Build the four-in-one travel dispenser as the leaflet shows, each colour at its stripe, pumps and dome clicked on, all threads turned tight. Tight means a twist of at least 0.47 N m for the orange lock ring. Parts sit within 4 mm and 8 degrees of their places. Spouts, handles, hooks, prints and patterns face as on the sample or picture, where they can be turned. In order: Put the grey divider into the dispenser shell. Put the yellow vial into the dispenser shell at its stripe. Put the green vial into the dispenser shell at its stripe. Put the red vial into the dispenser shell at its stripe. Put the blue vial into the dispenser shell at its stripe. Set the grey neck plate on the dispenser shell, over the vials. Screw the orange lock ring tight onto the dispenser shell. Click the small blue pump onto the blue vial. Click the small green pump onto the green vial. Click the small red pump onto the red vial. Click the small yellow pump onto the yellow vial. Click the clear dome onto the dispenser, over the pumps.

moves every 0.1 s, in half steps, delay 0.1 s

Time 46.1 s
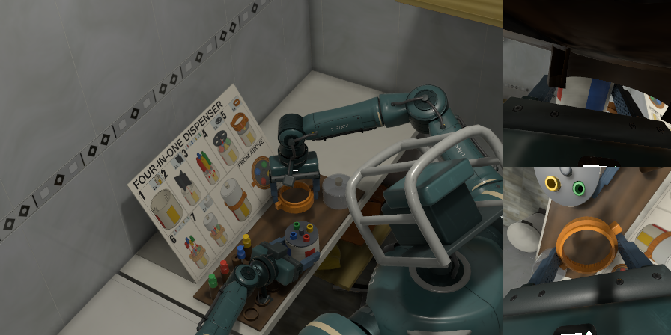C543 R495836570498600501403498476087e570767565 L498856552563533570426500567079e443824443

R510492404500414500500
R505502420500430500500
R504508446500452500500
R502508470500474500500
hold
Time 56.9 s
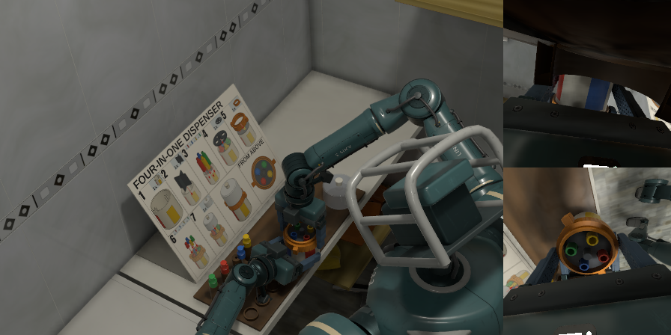C543 R497847551499600500580501440100e565760560 L498856552564533569426500568093e443824443

R500498500 L500500500
hold
R500494500 L496498495
R500488500 L488494486
R500474500 L475488473
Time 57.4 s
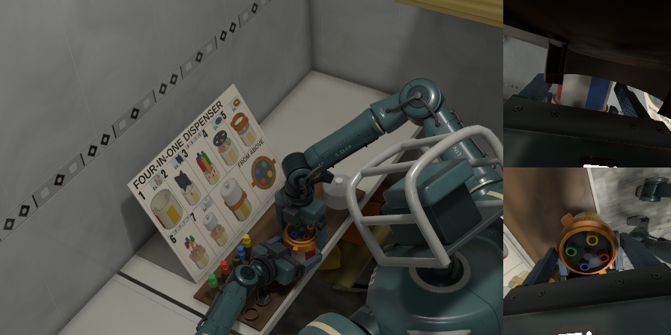C543 R497846551499600500579501439100e565759560 L497856552563533570426500567094e442824441

R500460500 L463482459
R500460500 L461480458
R500468500 L470484469
R500482500 L483492483
hold
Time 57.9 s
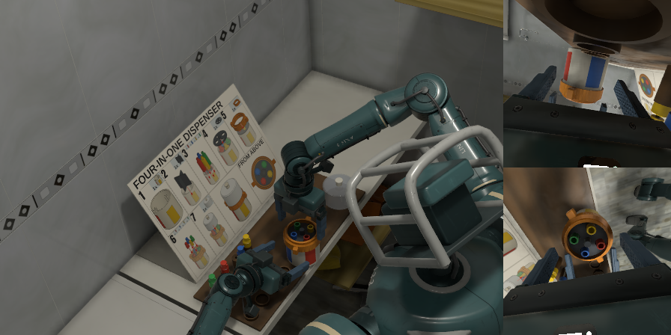C543 R497837551499600500579501439100e568755560 L489851542563533570426500567094e439821431

hold
hold
L501500498
R500500503500498500460 L501498498500500500460
R508496513498488499460 L500488500500500500460
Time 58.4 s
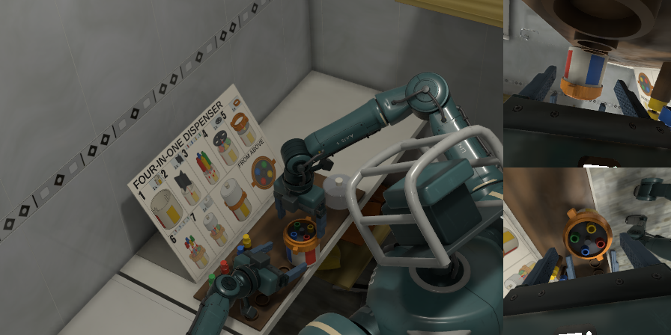C543 R497837551499600500580501440099e568755560 L488851542563533570426500567091e439821431

R516490529498472499460 L499472502500500500460e490476503
R531482554500450500460 L499446502500500500460
R543474575500430500460 L497428500499500502460
R550470585500420500466 L489440502486502512461
R553468591500414500500 L477460505474502523500
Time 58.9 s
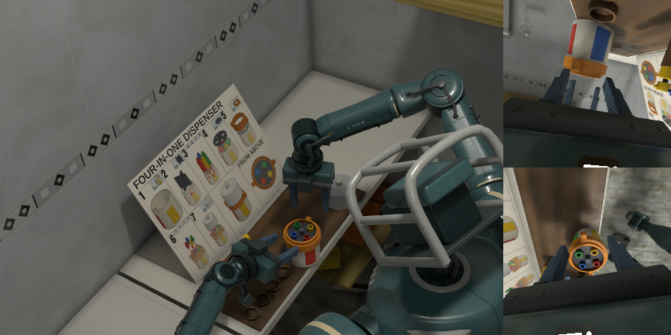C543 R507831567499600499599501487054e580758565 L487837542562538569426500567046e434808432

R553468591500414500500 L462488505461504538500
R551468590500414500500 L448510505448504549500
R548468588500416500500 L439516506443502555500e520392578
R545472581501422498500 L439516503443502555500e537404590
R535478562503440500500 L436512501444504558500
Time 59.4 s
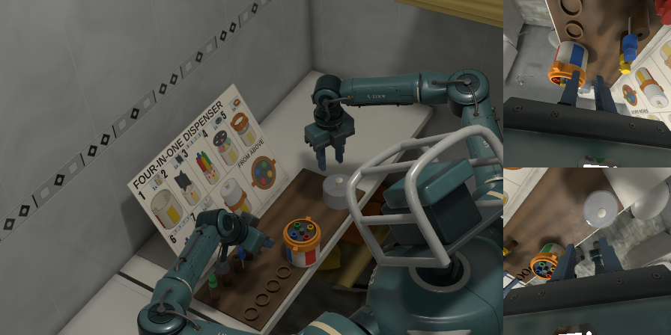C543 R520822592500600499579500562038e591763568 L473838543535586537428500569025e437780451

R522486538502462501500 L438508500446504555500
R510494517500482500500 L448504500455504546500
L461504499466502534500
L481502499482502519500
R500500500 L494500501
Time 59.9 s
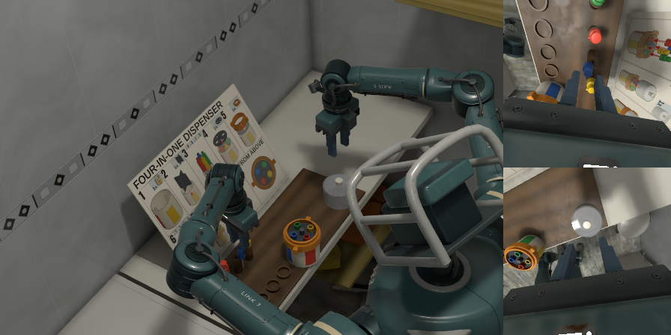C543 R523821597500600500567500574038e593764569 L461839543500600501429500571025e450771469

L500502500499500502500
hold
L502504501
L502514501
L503526500
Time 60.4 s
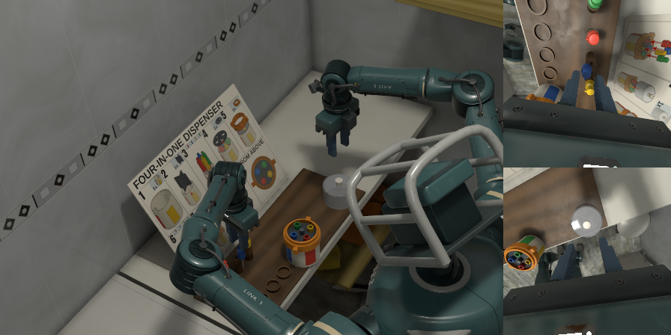C543 R523821597500600500567500574038e593764569 L461841543500600500429499571025e450772470

L503532500500498500500
L503530500e502508504
L500518500
L500504500
hold
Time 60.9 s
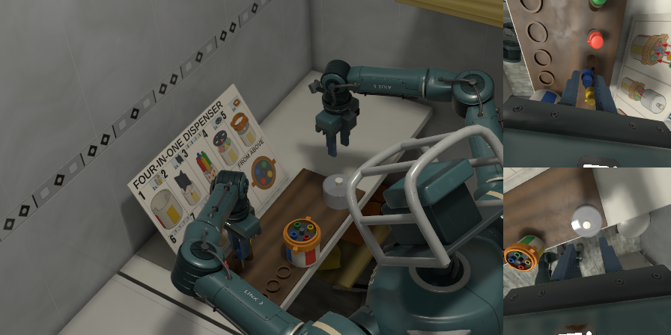C543 R523821597500600500567500574038e593764569 L461846543500600500429499570025e450774471

hold
L500500500500498500485
hold
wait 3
L500500500500500500495
L500490500
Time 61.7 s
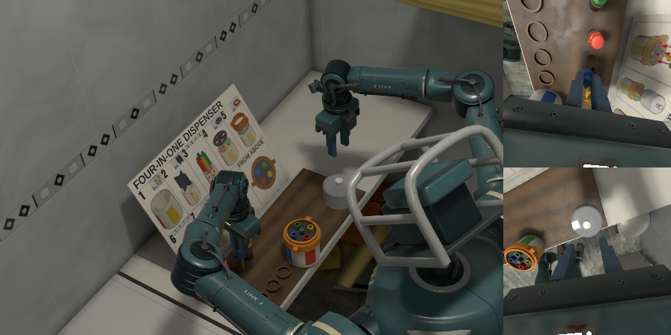C543 R523821597500600500567500574038e593764569 L461846543500600500428499569013e450774471

L500476500
L502454501500502500500
L502430501
L519426504500522500500
L553436508500556500500e521470512
